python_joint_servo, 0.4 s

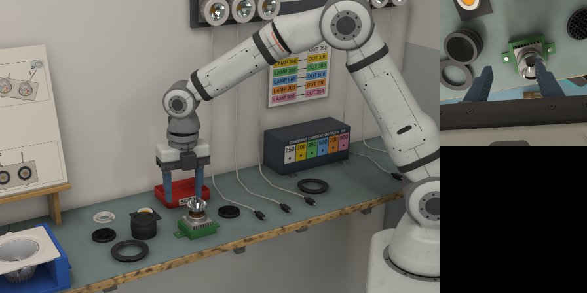R joints -4 25 100 0 55 -124, 588 39 97, 1 0 -100, -79 -61 -1, 60. Torso joints 432. Camera 183 1211 724, 24 -89 -38, -96 -27 0
arm.servo_j([-0.073, 0.435, 1.741, 0.003, 0.960, -2.156])
arm.gripper.move(0.060)
torso.move(0.432)

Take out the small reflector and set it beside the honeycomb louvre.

arm.servo_j([-0.054, 0.376, 1.834, 0.002, 0.931, -2.174])
